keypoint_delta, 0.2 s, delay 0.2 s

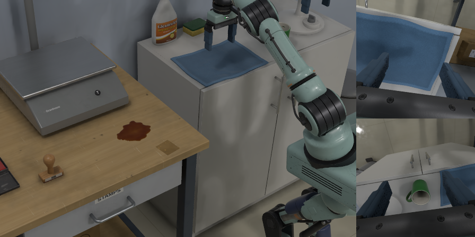R 499 892 1875, 0 100 0, -81 0 -59, 94. L 172 1016 1821, 0 100 -1, -81 0 -59, 94. Camera 1941, 2 60 80, 100 -3 0

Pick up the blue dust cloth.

R500500500 L520558549500499502500499502
